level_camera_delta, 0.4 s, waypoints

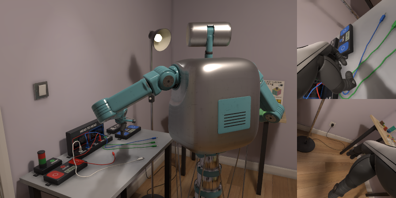R 500 669 1599, 0 100 0, -38 0 92, 96, tips 15 -12 123, 21 106 124, 4 106 125. L -170 566 1395, -10 99 6, 0 6 -100, 10, tips 17 -29 106, 18 -65 108, 6 -43 74. Base. Camera 657, 0 23 97, 100 1 0

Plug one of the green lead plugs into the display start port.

R500500500t500500500 L617515531502488451499t500500500i500500500m500500500 B500500500
